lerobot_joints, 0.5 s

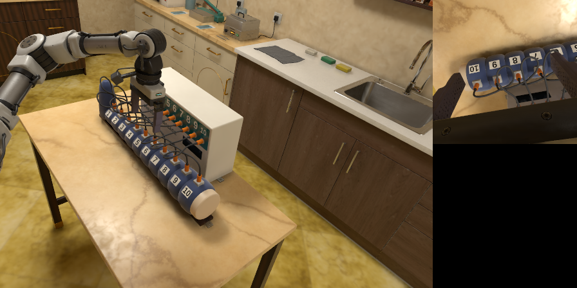R joints -49 110 69 103 -118 -107 -63, 664 -53 1173, -6 1 -100, -1 100 2, 110. Torso joints 676. Base. Camera 267 -742 1687, 58 56 -59, 75 -64 13
{"j1.pos": -48.9, "j2.pos": 109.8, "j3.pos": 68.8, "j4.pos": 103.2, "j5.pos": -117.8, "j6.pos": -107.2, "j7.pos": -62.6, "grip.pos": 100, "t1.pos": 675.8, "forward.pos": 0.0, "left.pos": 0.0, "turn_left.pos": 0.0}

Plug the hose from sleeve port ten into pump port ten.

{"done": true}
